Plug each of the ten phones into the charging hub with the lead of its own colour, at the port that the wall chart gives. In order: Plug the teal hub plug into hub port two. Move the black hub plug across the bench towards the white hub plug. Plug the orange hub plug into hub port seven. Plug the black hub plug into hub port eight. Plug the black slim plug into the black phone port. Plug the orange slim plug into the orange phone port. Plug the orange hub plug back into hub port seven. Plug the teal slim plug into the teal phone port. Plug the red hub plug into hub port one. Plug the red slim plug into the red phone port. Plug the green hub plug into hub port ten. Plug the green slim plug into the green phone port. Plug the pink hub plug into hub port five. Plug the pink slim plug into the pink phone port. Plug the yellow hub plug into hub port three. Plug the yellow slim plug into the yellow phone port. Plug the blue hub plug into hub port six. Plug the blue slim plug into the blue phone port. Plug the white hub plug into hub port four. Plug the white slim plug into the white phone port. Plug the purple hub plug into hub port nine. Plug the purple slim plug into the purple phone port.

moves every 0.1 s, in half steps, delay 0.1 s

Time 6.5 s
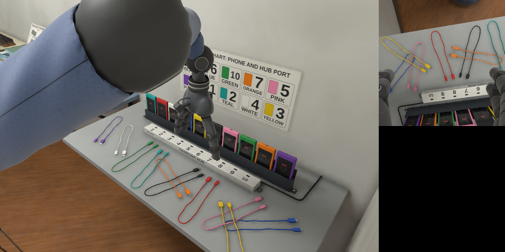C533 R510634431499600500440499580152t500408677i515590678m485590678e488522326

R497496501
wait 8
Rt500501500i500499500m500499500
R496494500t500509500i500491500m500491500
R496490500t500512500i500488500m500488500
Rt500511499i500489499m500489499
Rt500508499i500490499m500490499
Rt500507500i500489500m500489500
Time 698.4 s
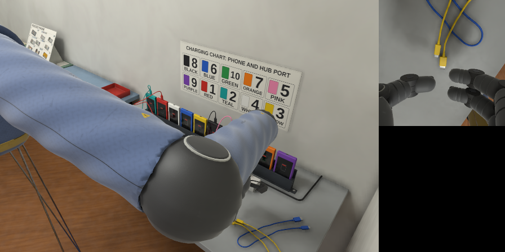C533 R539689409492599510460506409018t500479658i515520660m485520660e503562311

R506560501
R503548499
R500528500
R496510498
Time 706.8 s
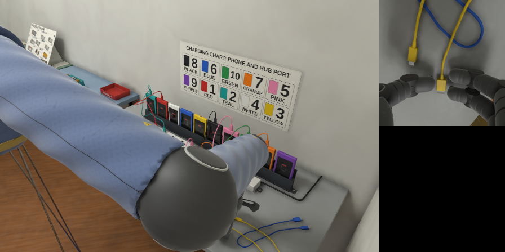C533 R534704405492599509463506407018t500479659i515519660m485519660e502565310

R496506500
R496504500
R497504501
R498506499
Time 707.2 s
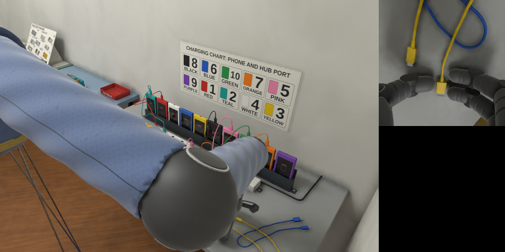C533 R534706405492599509464506407018t500479659i515519660m485519660e502566311

R497496501
Ri500501502
hold
hold
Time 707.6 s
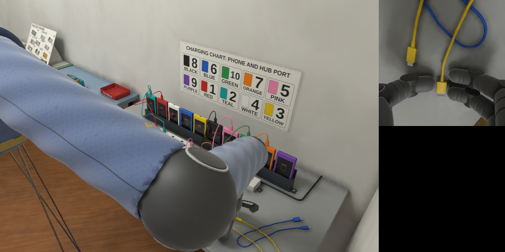C533 R534706405492599509464506407018t500479659i515519660m485519660e502566311

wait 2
Rt500506500i500496501m500495500
hold
Ri500495500m500495500
Rt500499500i500495500m500499500
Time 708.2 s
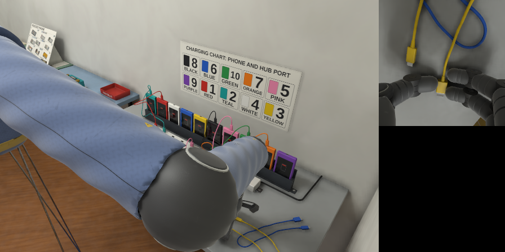C533 R534706405492599509464506407010t500483659i515516660m485516660e502566311

Ri500495500
Ri500495500
Ri500495500m500501500
Ri500495500
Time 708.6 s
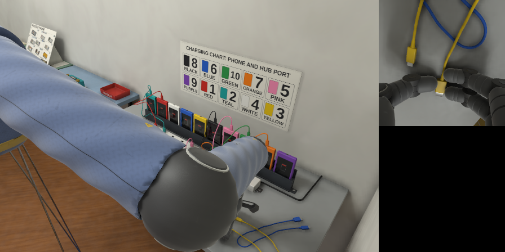C533 R534706405492599509464506407009t500482659i515511660m485515660e502566311

Ri500495500
Ri500495500
Rt500502499i500499499m500499499
Rt500506497i500498498m500496498
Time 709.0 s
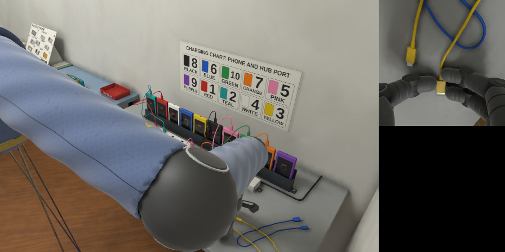C533 R534706405492599509464506407008t500481659i515507661m485516660e502566311

Ri500497497
R498498499t500506498m500496499
Rm500495498
Rt500506497i500495497
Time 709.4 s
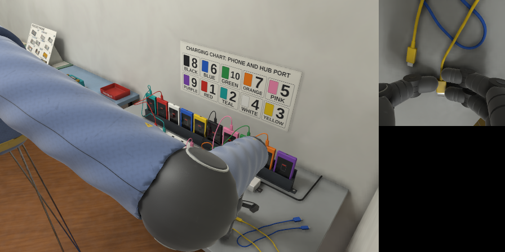C533 R534706405492599509464506407006t500483658i515508660m485515660e502566311

Rt500506497i500494497
hold
Rt500507496i500493496m500494497
hold
hold
Rt500509496i500492496m500493497
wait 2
R497482501t500510494i500491494m500491496
R495460504t500511494i500490494
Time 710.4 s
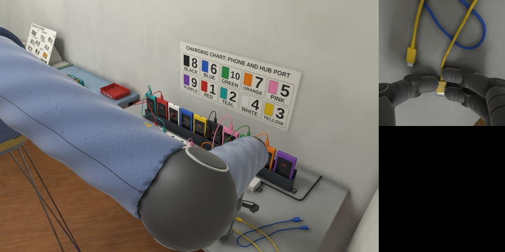C533 R534706405492599509464506407005t500484658i515508661m485515660e502566311

R484428516
R468408533504500497500
R443422562513498493500
R420452586525500488500
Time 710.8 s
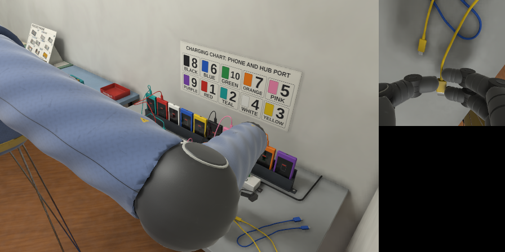C533 R532693408493599510464507407005t500484659i515508661m485515660e501561308

R407474597536506484500
R409482594546516482500
R417488580551528487500
R425490566552540492500
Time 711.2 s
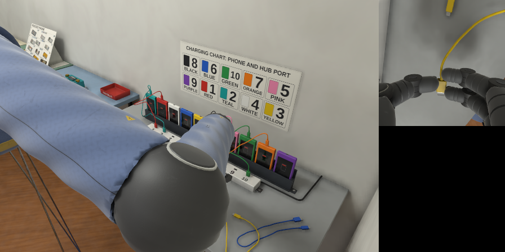C533 R515686427505595532462532413005t500484659i515508661m485515660e497558302

R433492555550546500500
R440494547551548507500
R443496546553550516500
R442496543556552522500
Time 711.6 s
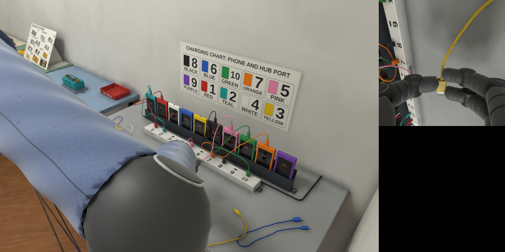C533 R502684440520579558439556444005t500484659i515508661m485515660e493558296

R442496543560554528500e495566513
R439498544563554535500
R441500545566554541500
R442502543566550546500
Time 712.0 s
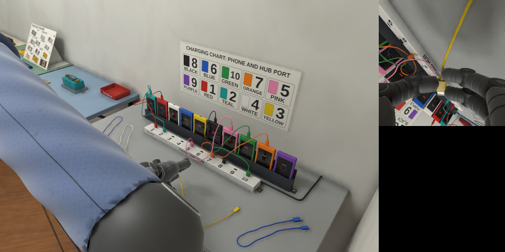C533 R491683450531557576415553495005t500484659i515508661m485515660e492571299

R442500543568546551500
R442498543569542557500e466624536
R444500544567538560500e461620538
R443500546567534565500e455618539
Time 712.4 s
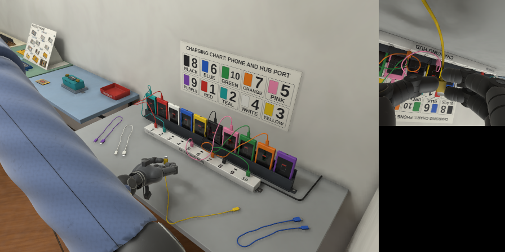C533 R480682459541534585409510541005t500484659i515508661m485515660e486596305

R442502543568528567500e449614538
R444500544569524570500e445606538
R444498544568520572500e442598539
R441498545564518574500e439592540
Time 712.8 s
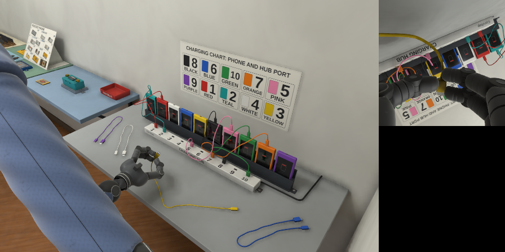C533 R469682469548514587430446547005t500484659i515508661m485515660e477619313

R440498547563514576500e439586540
R441496549564512579500e438580539
R442498550560510581500e439574540
R442496555559508583500e441568541
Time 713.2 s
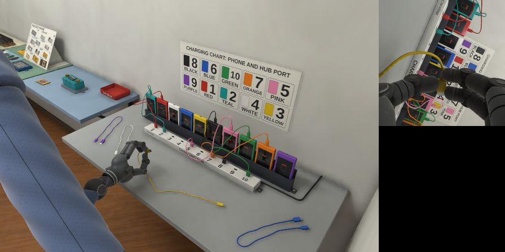C533 R457681478553502585478404517005t500484659i515508661m485515660e464638322

R462496561557508584500e449558543
R489494569555508587500e463546546
R519494570550510587500e483532543
R540494568548510586500e498520540
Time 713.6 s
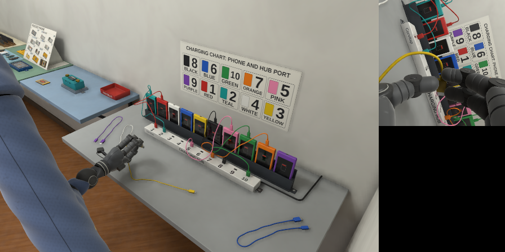C533 R450681491558502582537410476005t500484659i515508661m485515660e452651332

R559494567549512582500e507512541
R570494571549516582500e511512547
R577498575543516574500e514512553
R583502585537514561500e519512561
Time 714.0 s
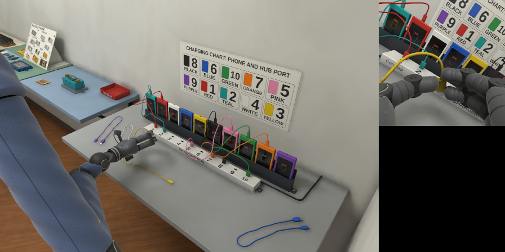C533 R462681505562509578574460446005t500484659i515508661m485515660e452656342

R582510584528512545500e521510562
R567516573513508526500e521504557
R547518556503502511500
R529514534
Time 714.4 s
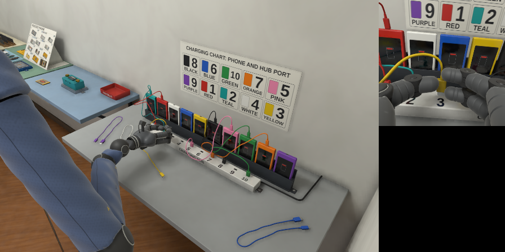C533 R479683522565514575576499435005t500484659i515508661m485515660e455658355

R515506518
hold
hold
hold
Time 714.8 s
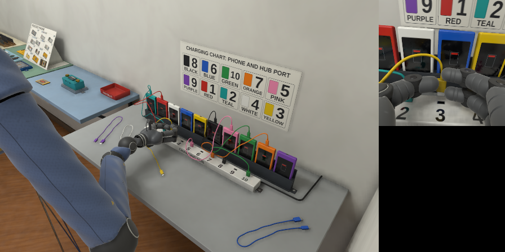C533 R483686527564515575576500435005t500484659i515508661m485515660e457658359

hold
hold
R497498501
R498502499503494499500
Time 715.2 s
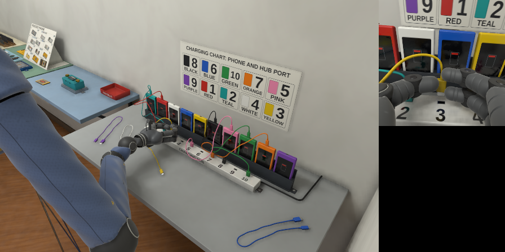C533 R483686527564516575576500435005t500484659i515508661m485515660e457658359

R499506497504486500500
R501508494504482500500
R501508494503484499500
R500510496502486501500
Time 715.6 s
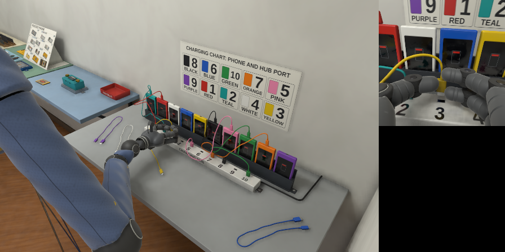C533 R484687527558514580581501441005t500484659i515508661m485515660e461655355

R498510499502490501500
R498510499500494500500
R497508501e512492500
R499504502
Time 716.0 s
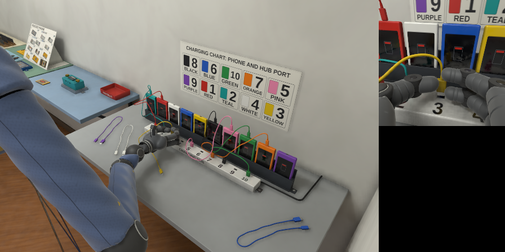C533 R484690527553513584585502447005t500484659i515508661m485515660e464652352

hold
R499500502
R500500504
R500500504
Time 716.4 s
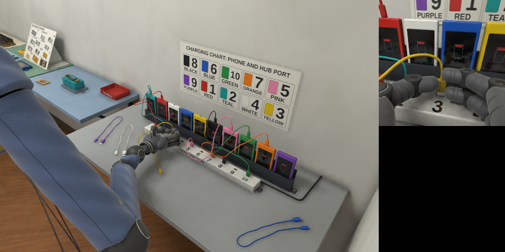C533 R484691527552513584585502447005t500484659i515508661m485515660e465651353

R498500504
R499502502
R499502502
R499502502
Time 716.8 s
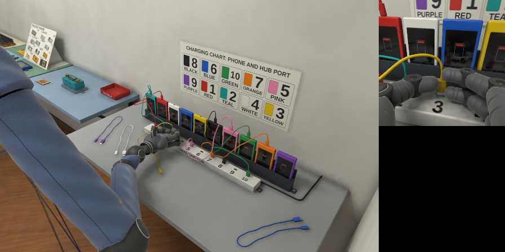C533 R484691528552513584585502447005t500484659i515508661m485515660e465652353

R499496502
hold
hold
hold
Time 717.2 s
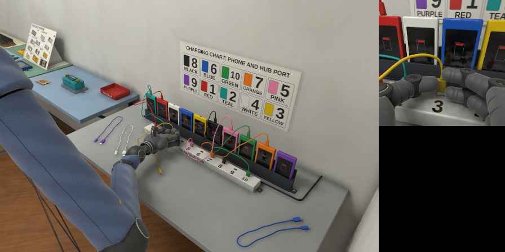C533 R484692528552514584585502447005t500484658i515508661m485515660e465652353

hold
hold
hold
hold
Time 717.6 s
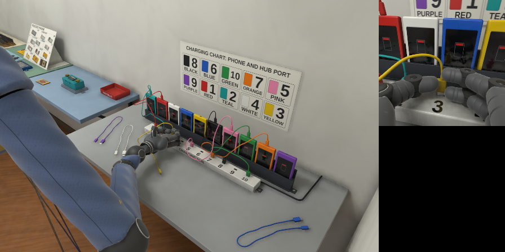C533 R484692528552514584585502447005t500484659i515508661m485515660e465652353

hold
hold
hold
hold
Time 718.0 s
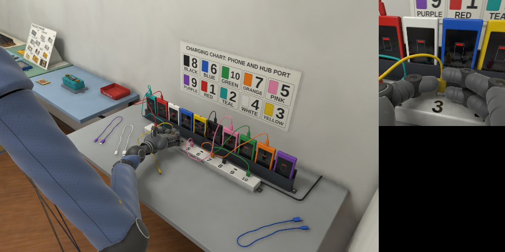C533 R484692528552514584585502447005t500484659i515508661m485515660e465652353

hold
R499500502t500517490i500485491m500486493
R499508502t500521486i500481487m500482490
R497516501t500522486i500480487m500481490
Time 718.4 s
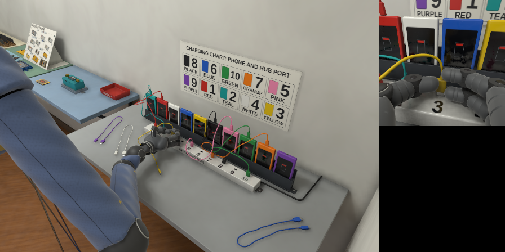C533 R484692528552513584585502447005t500484659i515508662m485515660e465652353

R497522501t500522485
R497520501498500499500i500480486m500480489
R497520501494500499500
R496518503489500499500
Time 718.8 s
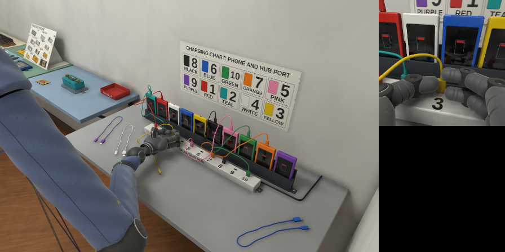C533 R484693528553513584585501447005t500484659i515508662m485515660e464652354

R495518504488500498500
R494518503489500496500
R494518499
hold
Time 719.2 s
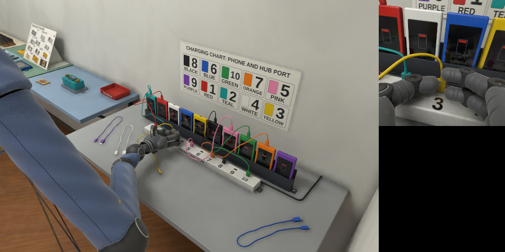C533 R484693528553518583585495447005t500484659i515508662m485515660e464652355

hold
hold
R495520497
hold
R495522497
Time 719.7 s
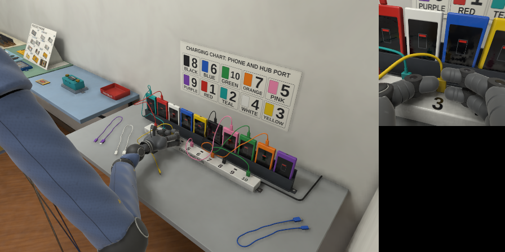C533 R484693528553518583585495447005t500484659i515508662m485515660e464652355

hold
R496522495
hold
hold
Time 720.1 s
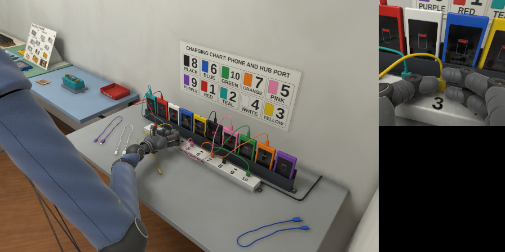C533 R484693528553518583585495447005t500484659i515508662m485515660e464652354

R496510495t500521486i500482488m500482490
R495500497t500511493i500494493m500491495
R496498498t500499498i500507497m500501498
Rt500495500i500512498m500505499
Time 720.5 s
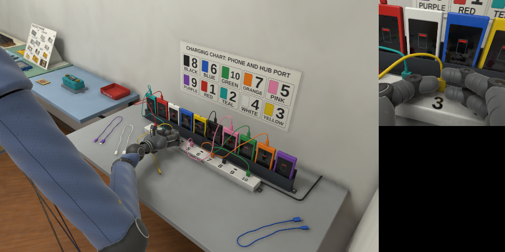C533 R484693528553519583585495447005t500484659i515508661m485515660e464652354

Rt500494500i500512499m500505500
Ri500508501m500506501
Rt500498500i500502501
Rm500503501
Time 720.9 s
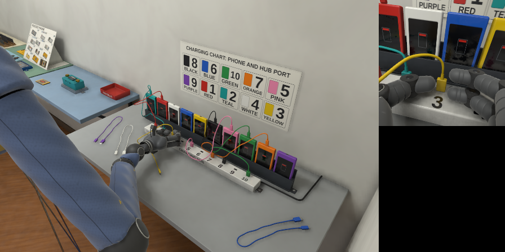C533 R484693527553519583585494447019t500479659i515520660m485520660e464652354

Rm500500501
Rt500501500m500499500
R495496497t500496500i500504500m500503500
R487494486t500487501i500513500m500514500
R474490468t500483505i500521509m500522509
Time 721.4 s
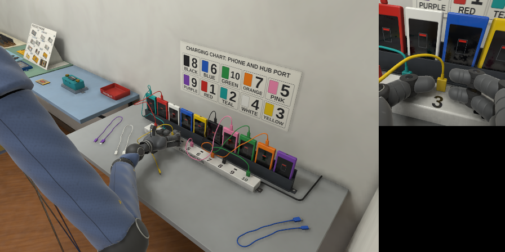C533 R484693527553519583585494447022t500477659i515521660m485522660e464652353

R451486441502500501500t500481515i500521517m500521517e492488448
R430480420502502505500t500484517m500513515e484486434
R427482421492508523500t500490512i500508509m500506509e479490438
R436486437479516539500e477500460
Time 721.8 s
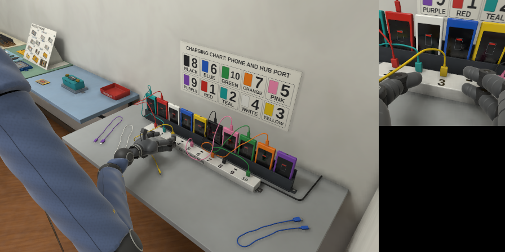C533 R473690514553521582584497446069t500454674i515545676m485546676e462650344

R463486464463520539500e477514492
R486488483453518531500e489518528
R501488494448512524500e507516557
R506488497446510518500e525512578
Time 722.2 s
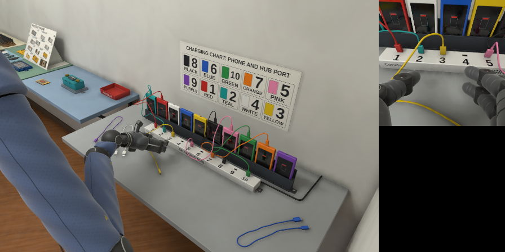C533 R467689506553554565577502436072t500452677i515547678m485547678e458652342

R511488497443506516500e546502599
R513490501442500514500e561488605
R517492502440498513500e548488600
R522498501444494510500e506510584
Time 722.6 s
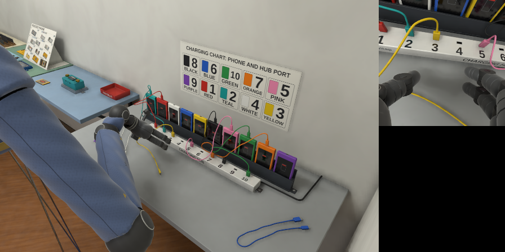C533 R470689505547580538576485437072t500452677i515547678m485547678e467652360

R522506501451492510500e478526565
R514518499469494506500
R507520499486498501500
R501526498
